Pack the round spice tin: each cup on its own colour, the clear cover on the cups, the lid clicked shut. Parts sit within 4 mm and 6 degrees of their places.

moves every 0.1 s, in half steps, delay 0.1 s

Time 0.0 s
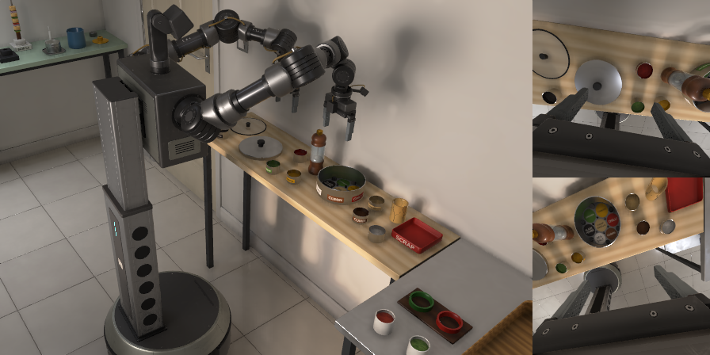C533 R563715653500600500554500416110e526638603 L525740754500600500554500416110e464661764

hold
R500496500 L500496500
R500486500e500486500 L500486500e500486500
R500470500e500470500 L500470500e500470500
R498456500e500456500 L498456500e500456500
R498446500e498450500 L498446500e500450498
R498442500e496448503 L498444500e500448498
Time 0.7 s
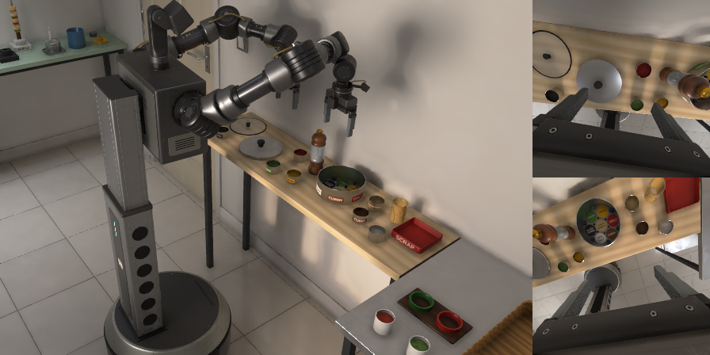C533 R563709653500600500554500416110e525630604 L525733754500600500554500416110e464653764

R500444500e496450503 L500446500e500450498
R500454500e500456500 L500454500e500456500
R500458500e502458500 L500458500e500456500
R500460500e502456500 L500458500e500456502
R500454500e500452500 L500454500e500454500
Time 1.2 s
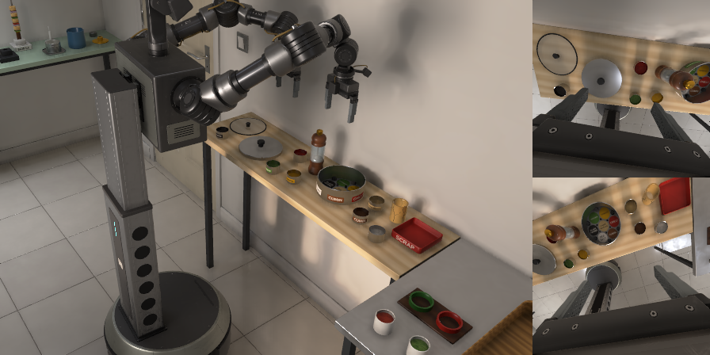C533 R563696653500600500554500416110e525618604 L525721754500600500554500416110e463642764

R498452500e500452500 L498452500e500452500
R498452500e500454500 L498452500e500454500
R498452500e500454500 L498452500e500454500
R500454500e500454500 L500456500e500456500
R500462500e502458498 L500462500e500458502
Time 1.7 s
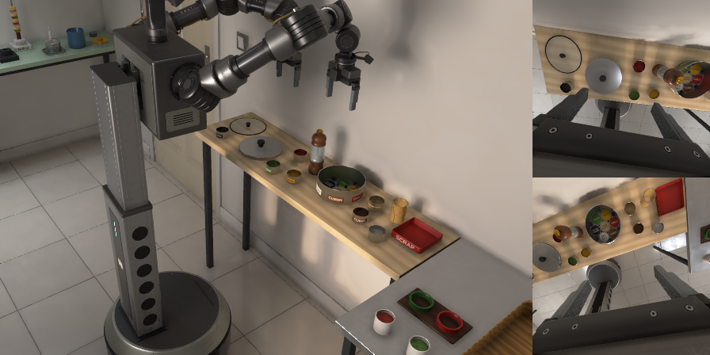C533 R563684653500600500554500416110e525607604 L524709754500600500554500416110e463630764

R500476500e506470497 L500476500e503470504
hold
L500498500
hold
hold
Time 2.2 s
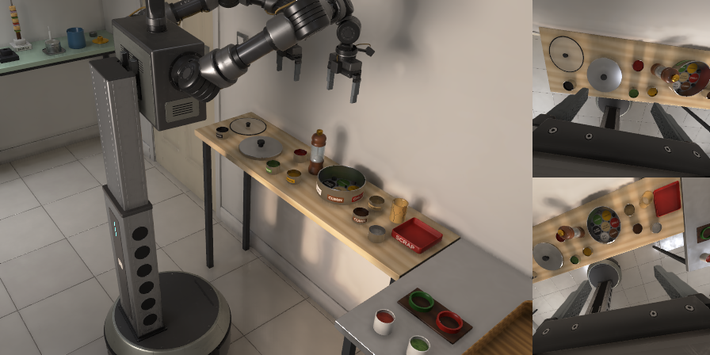C533 R563680653500600500554500416110e526603603 L524705754500600500554500416110e464626764

hold
hold
B500500498
B500500492
B500500484
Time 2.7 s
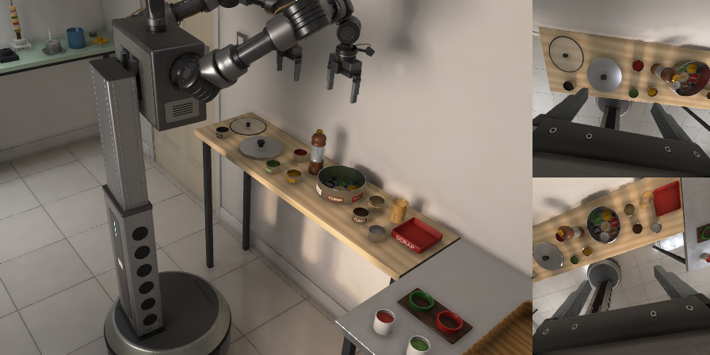C533 R563680652500600500553500415110e525603602 L525705753500600500553500415110e464626764

B500500476
L501498496 B500500470
R499500494 B500500463
B500500456
L500500498 B500500450
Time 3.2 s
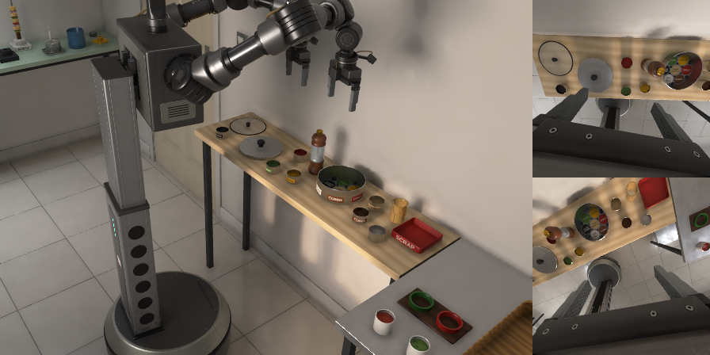C533 R560680632500600500543500410110e517603588 L535705738500600500543500410110e476626755

B500500444
R498498498 B500500438
L500498498 B500500433
B500500429
B500500425
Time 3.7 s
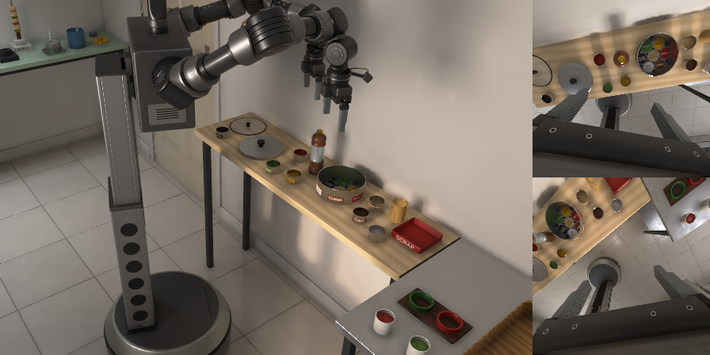C533 R548680596500600500521500402110e495603563 L548705705500600500521500402110e494626735

R498500498 B500500422
B500500418
B500500415
L498498498 B500500414
R498498498 B500500413
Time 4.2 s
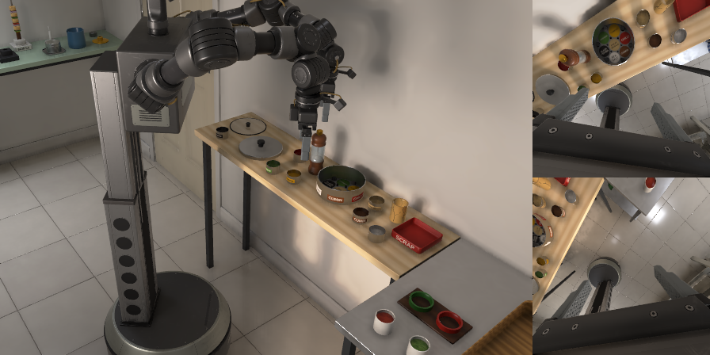C533 R520680556500600500491500400110e460603540 L553705659500600500491500400110e510626704

B500500413
B500500415
B500500415
B500500418
B500500419
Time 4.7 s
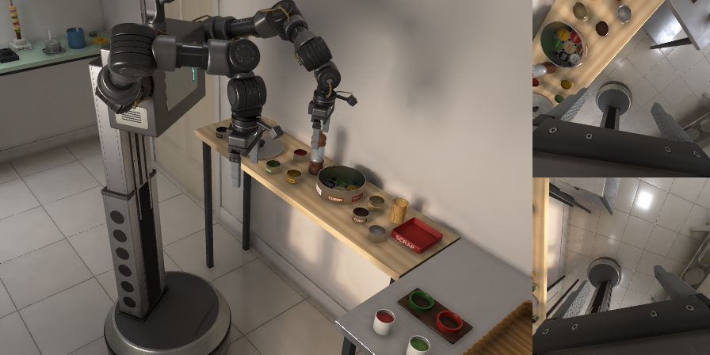C533 R480680524500600500460500408110e418603528 L543705612500600500460500408110e517626668

L500500502 B500500422
B500500426
B500500431
R503498504 B500500435
B500500440
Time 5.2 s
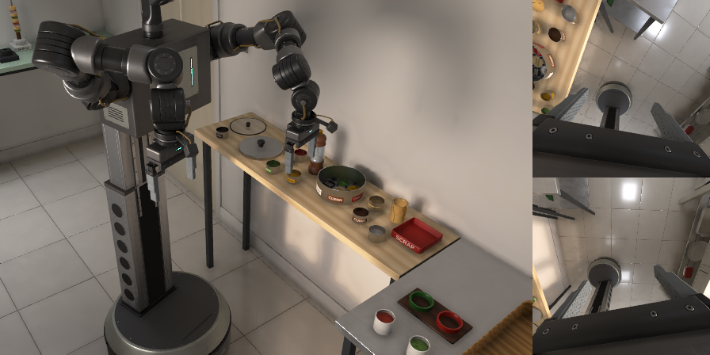C533 R438680508500600500437500422110e380603529 L523705577500600500437500422110e513626638

L501500504 B500500447
L503500504 B500500452
R502500502 B500500458
R502500502 B500500466
B500500472
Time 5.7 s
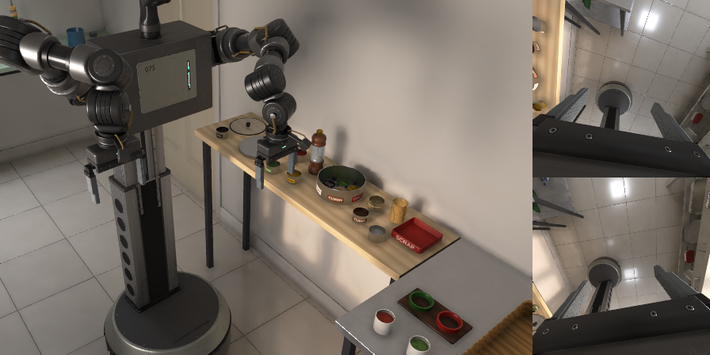C533 R412680504500600500425500434110e357603534 L506705558500600500425500434110e507626619

L502500502 B500500479
R504498501 B500500487
L504500503 B501500494
B508500493
R504500501 B521500482
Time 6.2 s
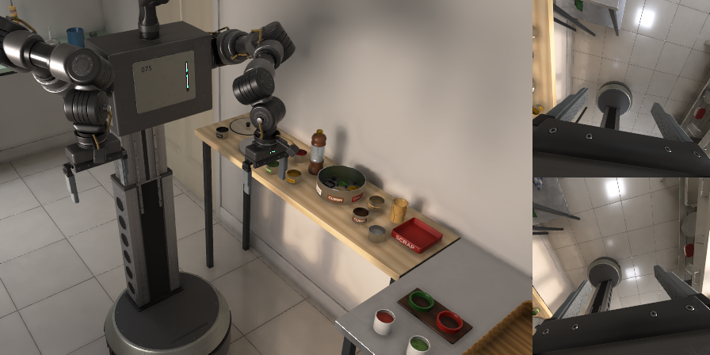C533 R404680504500600500422500437110e352603536 L502705553500600500422500438110e505626614

R503502496 L501502496 B536499469
R502508486 B544498462
B546498461
B540499468
B528499478
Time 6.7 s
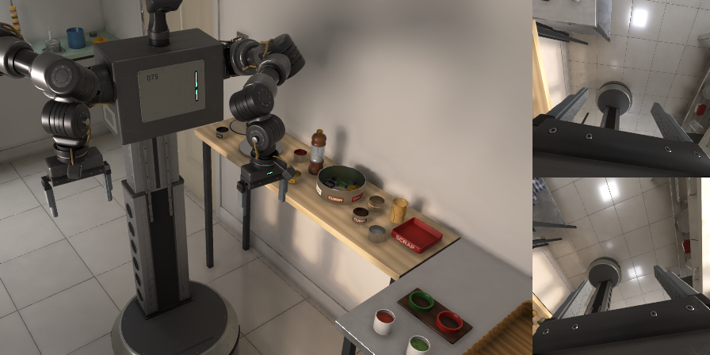C533 R397681485500600500415500448110e348603526 L499706522500600501415500448110e510626584

hold
R500488526
R496488529
hold
L497498506
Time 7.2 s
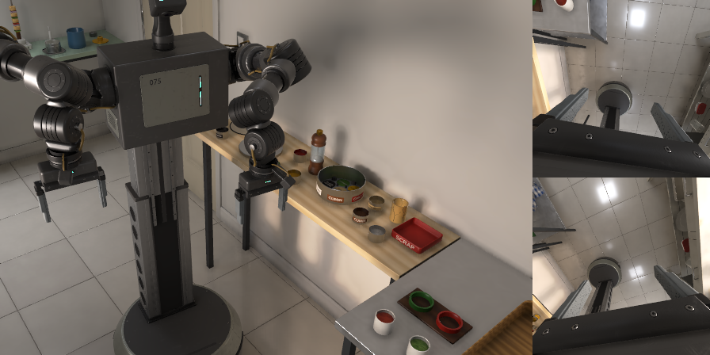C533 R395679487500600499414500449110e347603525 L498704521500600499414500449110e511626581

hold
hold
hold
hold
hold
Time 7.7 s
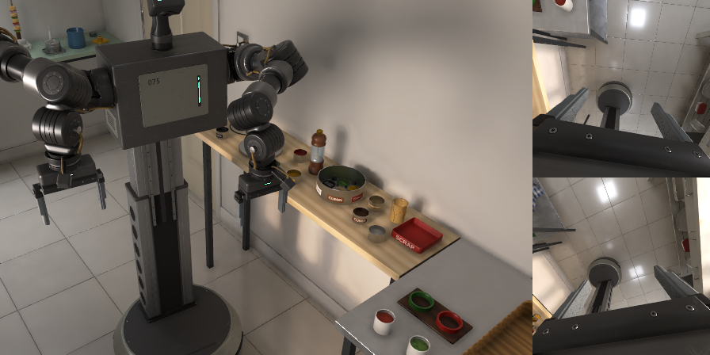C533 R396681483500600500414500449110e348603524 L499706518500600501414500449110e511626580

hold
L517510518500500500460
L540530527500498500460
L564544544500498500460
L577548560500498502460
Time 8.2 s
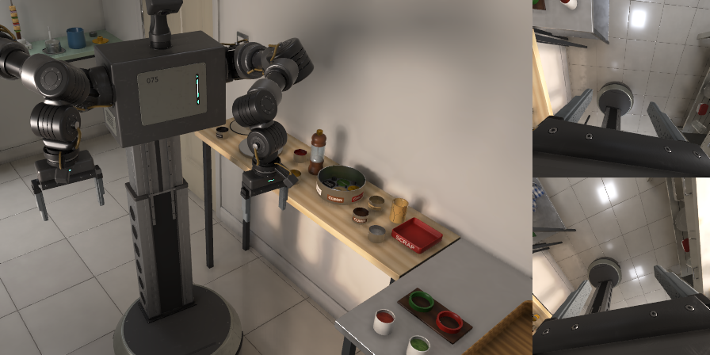C533 R395681484500600500414500449110e347603524 L504710525500600500414500449082e521628584

L582548572500496502460
L579548574500496500460e590520550
L576550570500498500465e582520554
L576552566502498500500e576524554
L577554564e574532557
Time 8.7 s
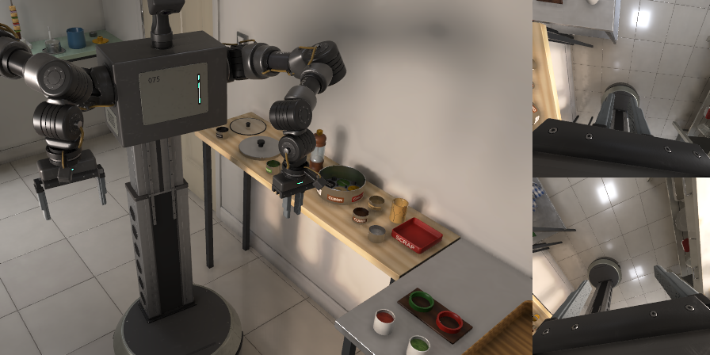C533 R395680485500600500414500449110e348603524 L524722543500600500415500447018e543634597

L579554564500496500500e569528559
L580554566
L580554570500496500500
L578552570
L576554568
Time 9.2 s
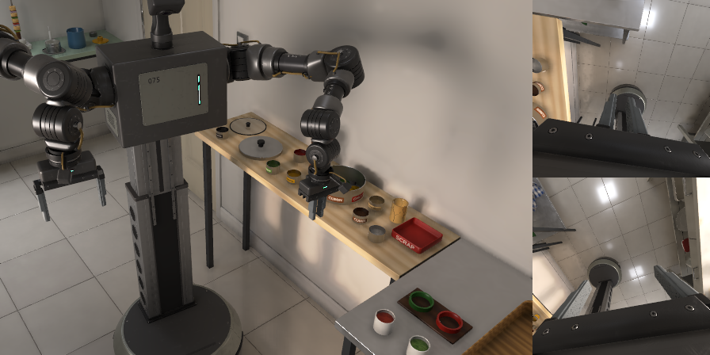C533 R396680485500600500414500449110e348603524 L543735559500600500417500444018e558641613

L575556565500498500500e545532563
L577556562500496500500e538530559
L577558564
L578558566e535546564
L576558566500498500500e531546562
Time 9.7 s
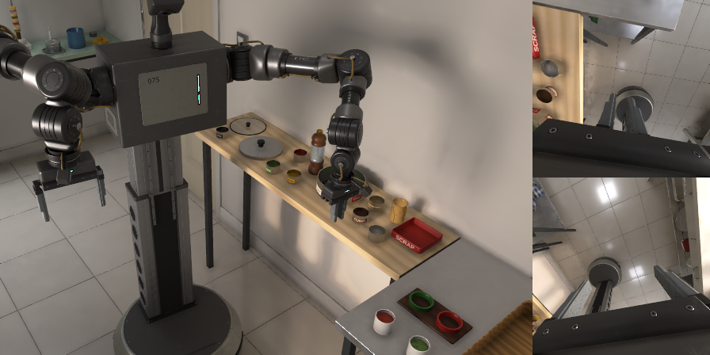C533 R395680485500600500414500449110e348603524 L561750575499600500418500443018e568650629

L578558566500496498500e526540561
L575558565500496498500
L573558563
L575560565500496500500
L578560566
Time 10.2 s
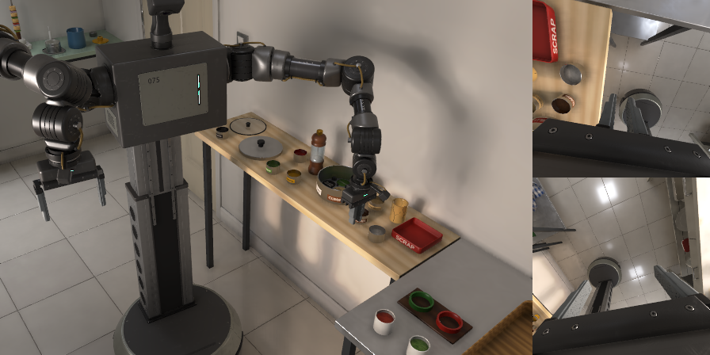C533 R395680485500600500414500449110e348603524 L580764592500600500420500441018e573660642

L575560565e507542539
L573560563500498500500e504544532
L566554558500496498500
L557546549
L543534537
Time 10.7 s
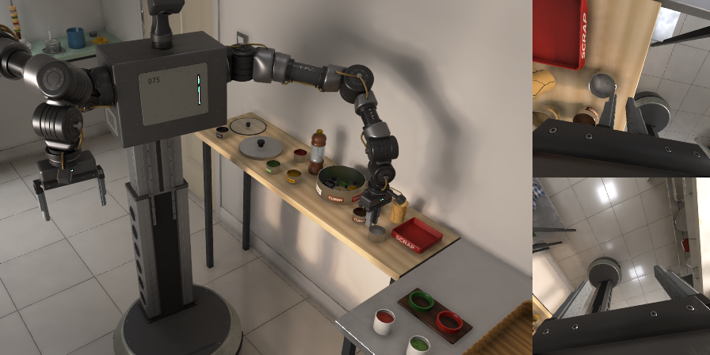C533 R396680485500600500414500449110e348603524 L597778607500600500421500439018e574670649

L532526526500498500500
L521516517
L512510511
L505504505
hold
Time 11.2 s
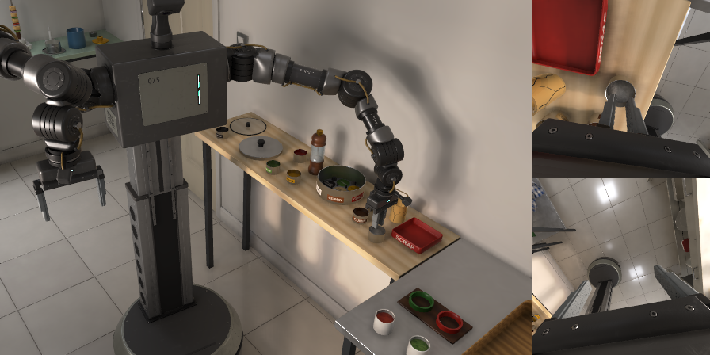C533 R395680485500600500414500449110e348603524 L602783611500600500421500438018e573673650

hold
hold
L502522498
L502544498
L502546498
L502528498498500500516
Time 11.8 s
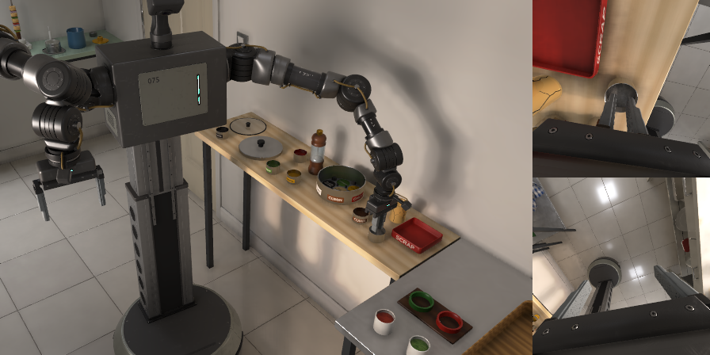C533 R395680485500600500414500449110e348603524 L602789611500600501422500438018e572678647

L500512500
hold
L498502502
hold
hold
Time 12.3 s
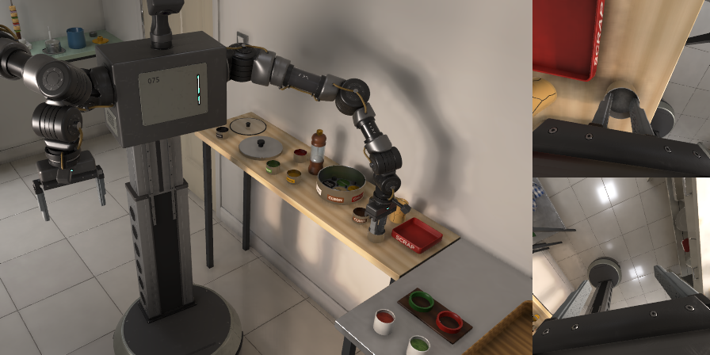C533 R395680485500600500414500449110e348603524 L602790611500600499422499438030e572679647

hold
hold
hold
L500456500
L499412504
L486396528500494498500
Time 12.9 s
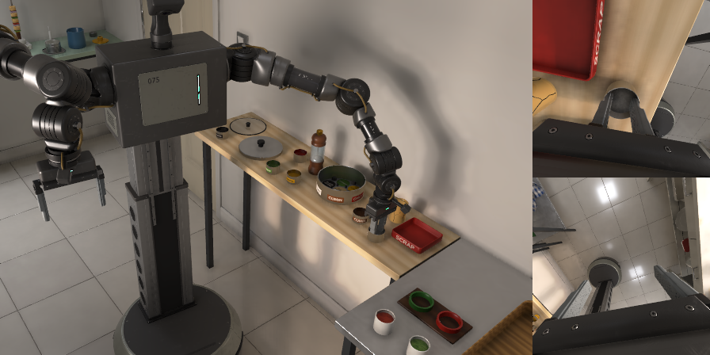C533 R396680485500600500414500449110e348603524 L602786611500600500422499438030e573674650

L468416563500488500500
L455444589500484500500
L451462597500482500500
L449478600500482500500
L449486600500482502500
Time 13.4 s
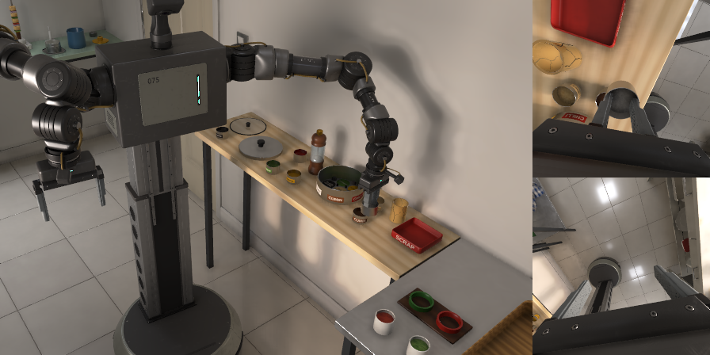C533 R395680485500600500414500449110e348603524 L593769628501600500429500430030e574664678

L449492602500484502500
L447496602500484502500
L445498602500484500500
L445502602500482500500
L447504602500482500500
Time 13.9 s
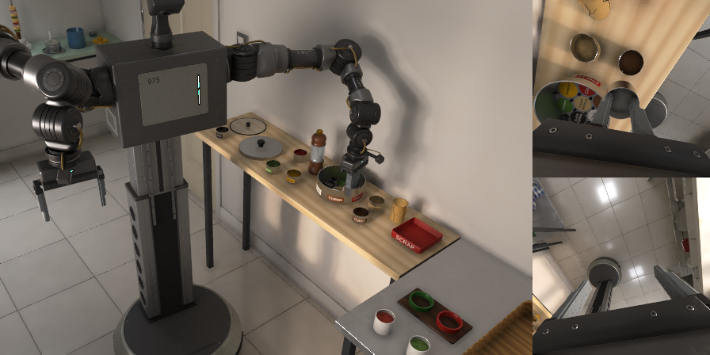C533 R395680485500600500414500449110e348603524 L579768653501600500440500420030e566663704

L449504600500484502500
L454506591500484502500e449496584
L460508578500484500500
L470508559500486500500
L478508545502490500500
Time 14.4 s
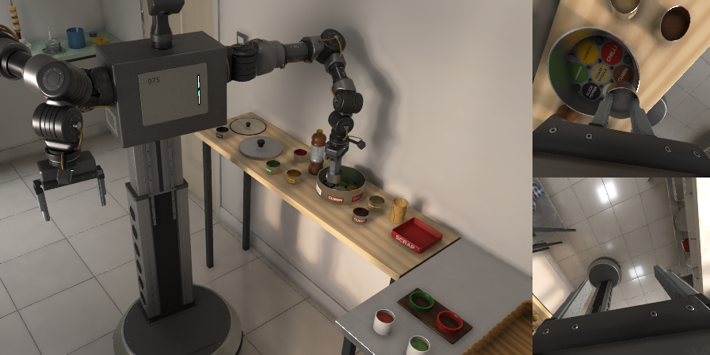C533 R395680485500600500414500449110e348603524 L568770675501600499452500412030e555662723

L486506528502494502500
L492504515500496500500
hold
L498500502
hold
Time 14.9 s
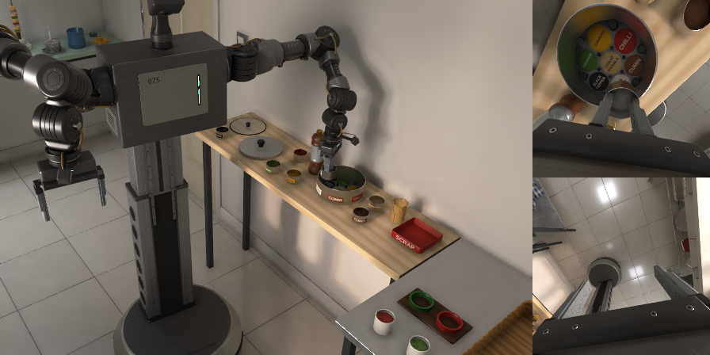C533 R396680485500600500414500449110e348603524 L565771680500600500456500410030e553662726

hold
hold
L498530502
L496558503
L496572503e543506442
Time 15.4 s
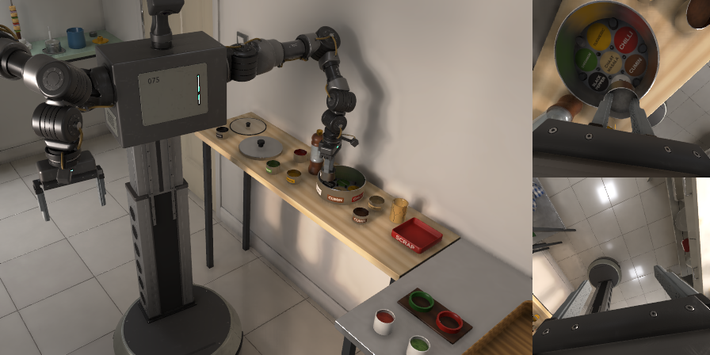C533 R395680485500600500414500449110e348603524 L564776680500600500456500410030e555662723

L500566500e542506438
L498554500500500502500e533510447
L498538498
L498524500
L498514500
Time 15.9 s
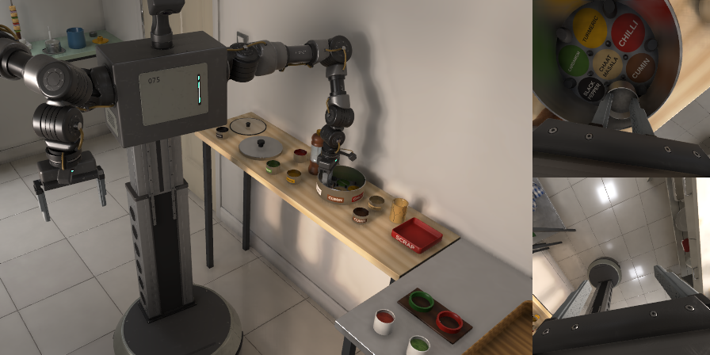C533 R396680485500600500414500449110e348603524 L564789680500600500456500410030e563664711

L500506500
hold
hold
L500500500500500500490
L500500500500500500490
L500500500500500500490
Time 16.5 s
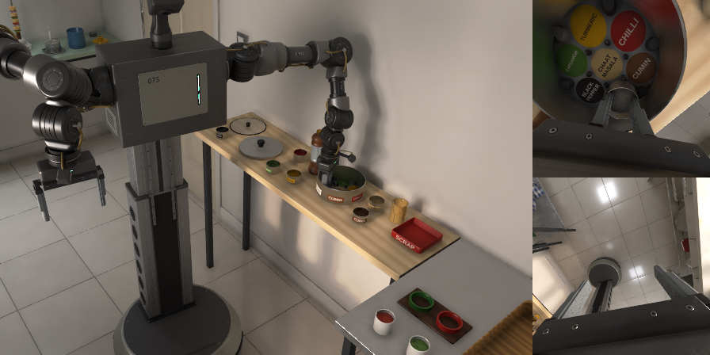C533 R395680485500600500414500449110e348603524 L564789680500600500455500410030e563665711

L500500500500500500494
L500492500
L500454500
L503416496
L516412472
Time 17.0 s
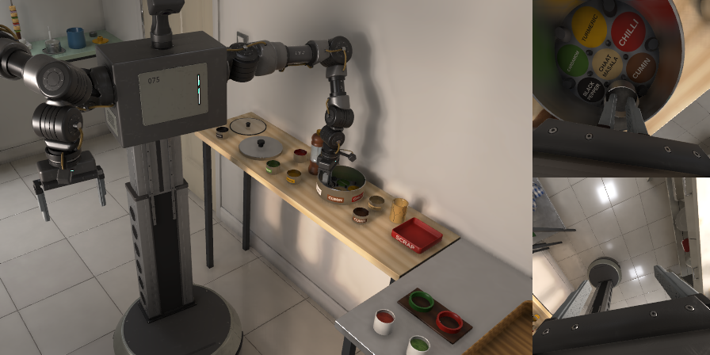C533 R396680485500600500414500449110e348603524 L565784680499600500455500410018e559662717

L535436443
L550468419
L556490408502500500500
L556508406
L554516410
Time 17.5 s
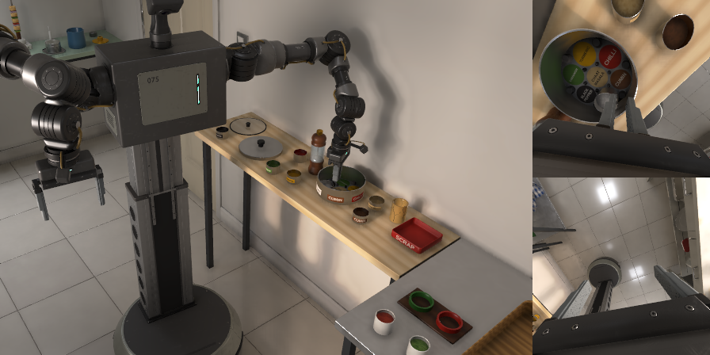C533 R395680485500600500414500449110e348603524 L574773664500600500455500411018e565664707

L553524412
L549528417
L544528423
L540526434
L530522452
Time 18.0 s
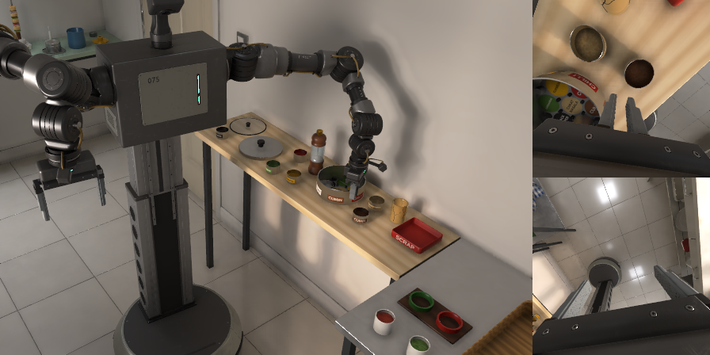C533 R395680485500600500414500449110e348603524 L587779644500600500456500410018e572670686

L521518465
L513510478
L508504487
hold
hold
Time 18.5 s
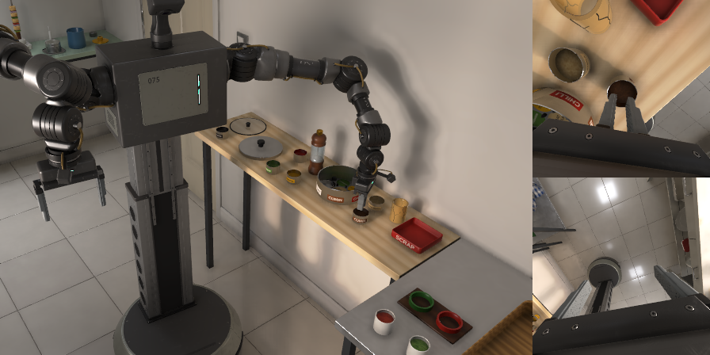C533 R395680485500600500414500449110e348603524 L592783637500600500456500410018e573673680

hold
L500524500
L500544500
L498544500
L500526500500500500516
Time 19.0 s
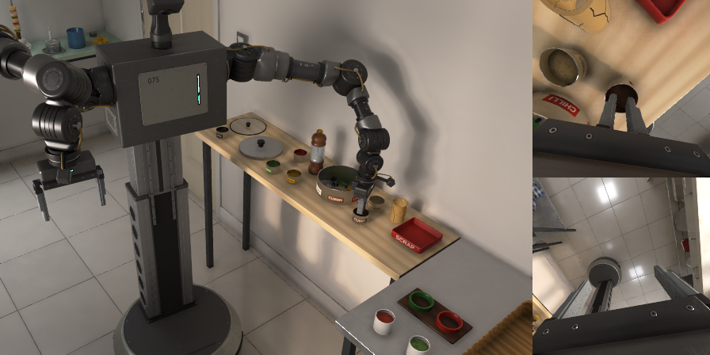C533 R395680485500600500414500449110e348603524 L592789637500600500455500410018e573676677

L500512500
hold
L498502500
hold
hold
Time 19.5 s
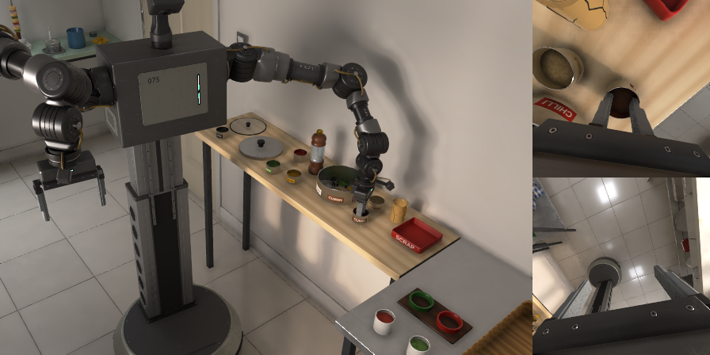C533 R395680485500600500414500449110e348603524 L592790637500600500455500410030e573677676

hold
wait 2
L500454500
L499412504
L489398524498498500500
L474422550498496500500
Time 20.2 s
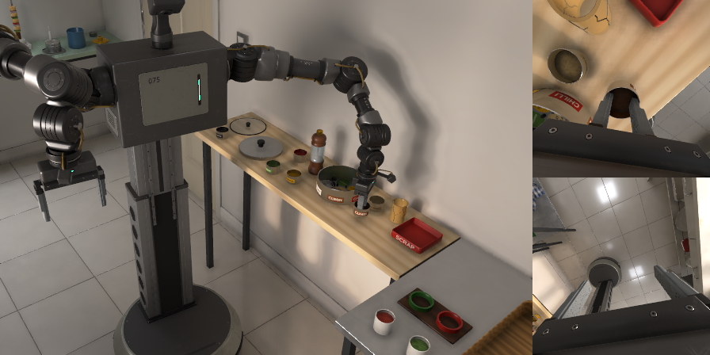C533 R396680485500600500414500449110e348603524 L591778638500600500456500410030e573671683

L463446572498494500500
L460464580498494500500
L459480584498494502500
L459490584498494502500
L460498578
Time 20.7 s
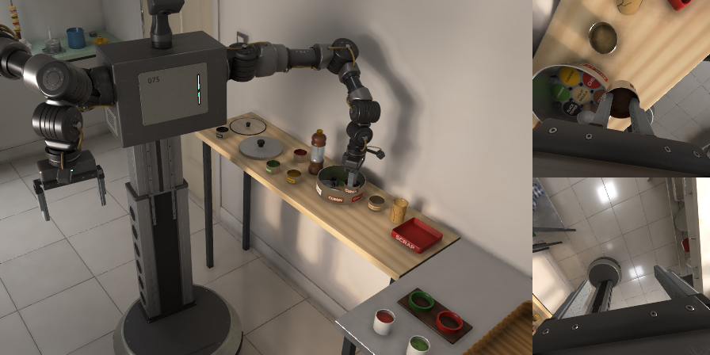C533 R396680485500600500414500449110e348603524 L581769657499600498460498408030e566664705

L465502567498496500500
L472506550498496500500
L481506537498496502500e482494529
L487504522e488498518
L494502513498498502500e491500511
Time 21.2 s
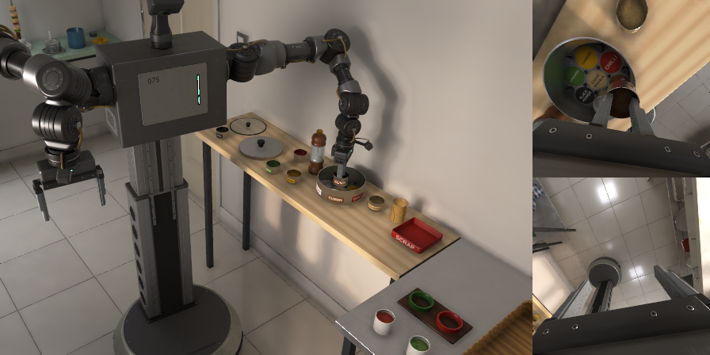C533 R395680485500600500414500449110e348603525 L574771669499600497463496407030e560661715

Le495498505
hold
L500500500
hold
hold
L500528498
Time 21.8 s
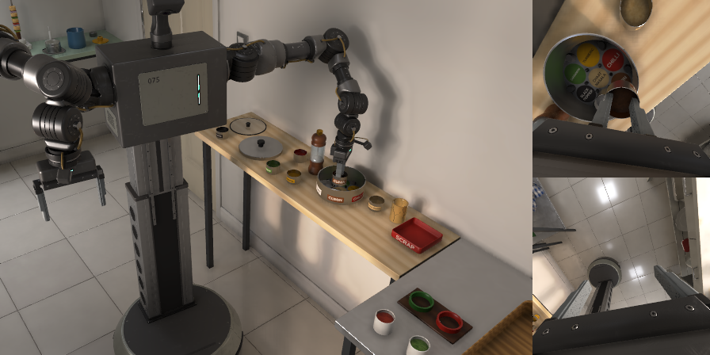C533 R395680485500600500414500449110e348603524 L574771670498600496464496407030e560660716

L497558496
L497572496
L500568498
L500554500500500498500
L500538502
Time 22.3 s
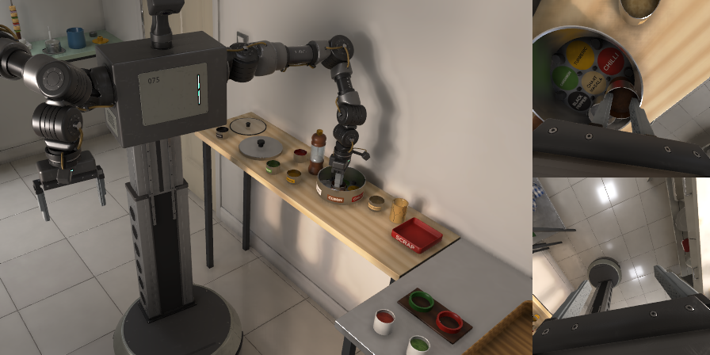C533 R396680485500600500414500449110e348603524 L574785669498600496464496407030e565666707

L498522500
L498514500
hold
hold
hold
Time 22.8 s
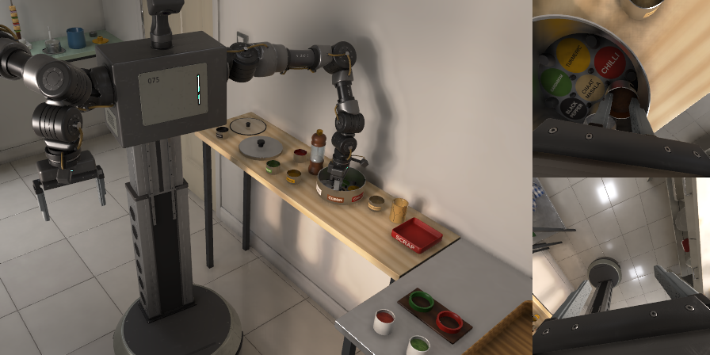C533 R395680485500600500414500449110e348603524 L574789669499600496463496407030e566667705

hold
hold
L502500498
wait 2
L502500500500500500490
L500500500500500500490
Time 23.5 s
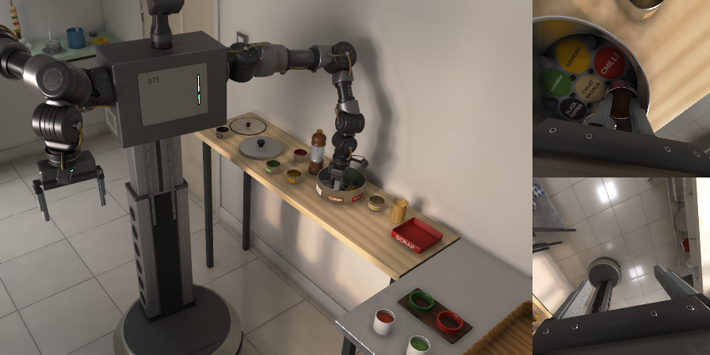C533 R395680485500600500414500449110e348603524 L574789669499600496464496407030e566667704

L500500500500500500490
L500500500500500500496
L500474500
L500430500
L481408509
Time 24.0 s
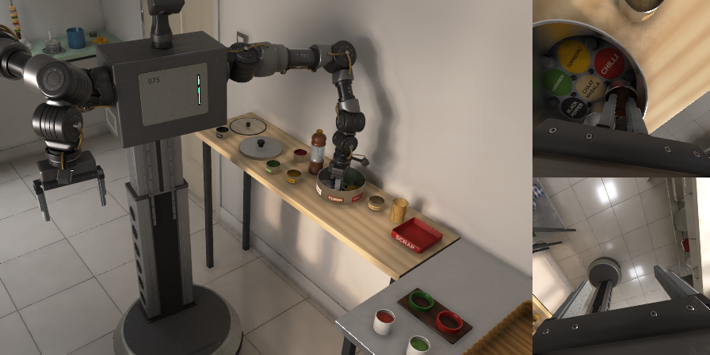C533 R396680485500600500414500449110e348603524 L574784669499600496464496407018e564665708

L451422523
L422454539502500500500e462476564
L412480552e463482557
L415500560e466484549
L420512565502500500500e471482540
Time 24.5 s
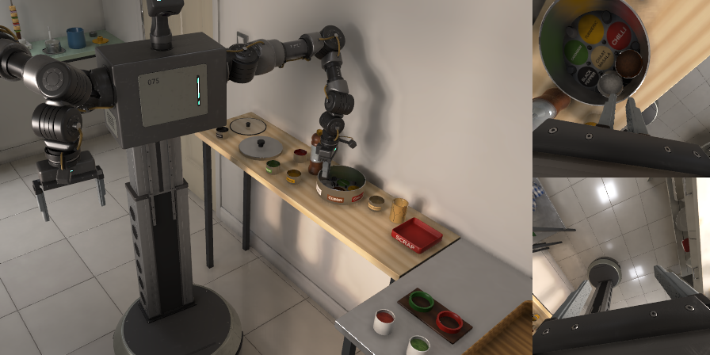C533 R395680485500600500414500449110e348603525 L558773678499600497464497407018e555658723

L422522567e476488531
L425528569e484486518
L430530566502500500500e498484502
L439528559e512492484
L452524547e519498475
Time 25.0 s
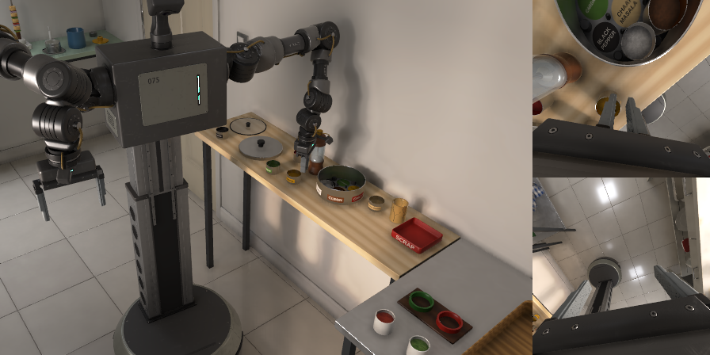C533 R395680485500600500414500449110e348603524 L540779693500600499464499407018e553655725

L465520537502500500500e519502477
L477512523e515504480
R500500500 L485508512e512506484
L491504507
L496502503
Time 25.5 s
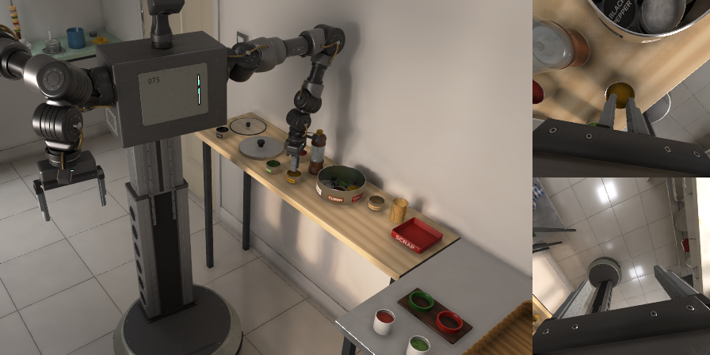C533 R395680485500600500414500449110e348603524 L534783699500600500464500407018e556656721

hold
hold
hold
L500522500502500500500
L500544500
L500544500
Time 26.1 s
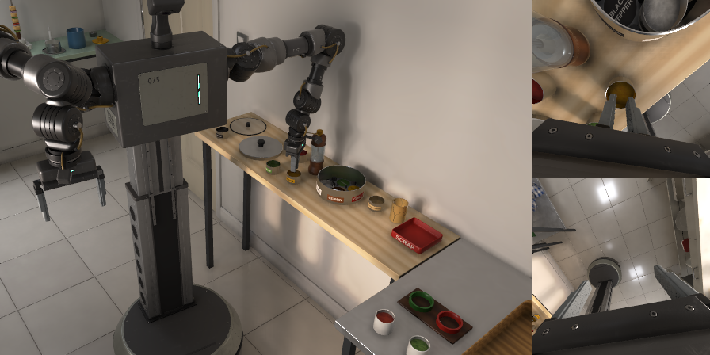C533 R395680485500600500414500449110e348603524 L534785699500600500464500407018e559661717

L502526502500500500516
L500512502
L498506502
hold
hold
